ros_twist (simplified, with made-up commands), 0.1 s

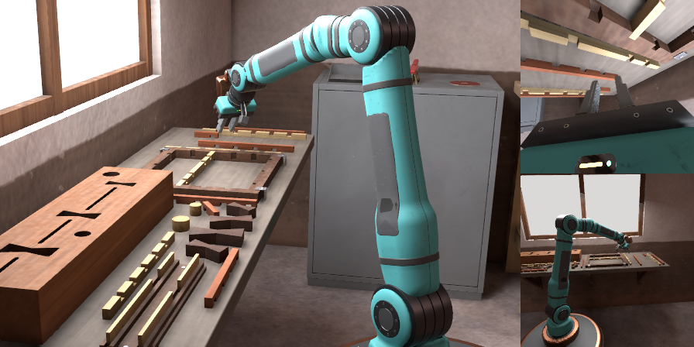R 508 -688 88, 33 -54 -77, 85 52 0, 28. Camera 369 1407 546, 2 -96 -28, -100 -2 1

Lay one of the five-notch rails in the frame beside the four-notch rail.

twist: {linear: {x: -0.062, y: -0.212, z: -0.004}, angular: {x: 0.00, y: 0.01, z: 0.65}}
gripper: {position: 0.028}
